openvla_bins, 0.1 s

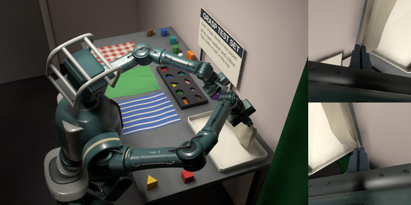R 401 87 1500, 56 47 68, 76 -62 -20, 3. L 329 -32 1641, 56 48 68, -75 63 18, 2. Base. Camera 1247, 0 -75 -66

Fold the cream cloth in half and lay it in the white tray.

138 127 131 130 130 124 5 138 127 132 130 131 124 3 128 128 128
